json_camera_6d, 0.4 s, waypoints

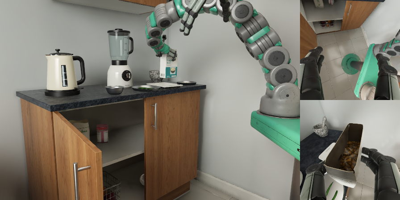R 113 -257 1428, 42 31 85, 88 8 -46, 44, tips 0 -28 144, 12 34 146, -12 31 147. L 169 -231 702, 1 68 73, 90 -32 29, 126, tips 0 75 145, 12 -74 147, -12 -74 147. Camera 578, 0 -98 -18
{"right": {"position": [0.113, -0.257, 1.428], "rotation": [0.213, -0.947, 0.242, 0.884, 0.081, -0.460], "gripper": 0.044, "thumb": [0.000, -0.028, 0.144], "index": [0.012, 0.034, 0.146], "middle": [-0.012, 0.031, 0.147]}, "left": {"position": [0.169, -0.231, 0.702], "rotation": [-0.430, -0.654, 0.622, 0.903, -0.321, 0.286], "gripper": 0.126, "thumb": [0.000, 0.075, 0.145], "index": [0.012, -0.074, 0.147], "middle": [-0.012, -0.074, 0.147]}}

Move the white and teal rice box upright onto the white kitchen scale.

{"right": {"position": [0.090, -0.278, 1.567], "rotation": [0.189, -0.950, 0.251, 0.911, 0.074, -0.406], "gripper": 0.029, "thumb": [0.000, 0.002, 0.133], "index": [0.012, 0.010, 0.140], "middle": [-0.012, -0.002, 0.135]}, "left": {"position": [0.169, -0.231, 0.702], "rotation": [-0.430, -0.653, 0.624, 0.903, -0.321, 0.286], "gripper": 0.126, "thumb": [0.000, 0.075, 0.145], "index": [0.012, -0.074, 0.147], "middle": [-0.012, -0.074, 0.147]}}
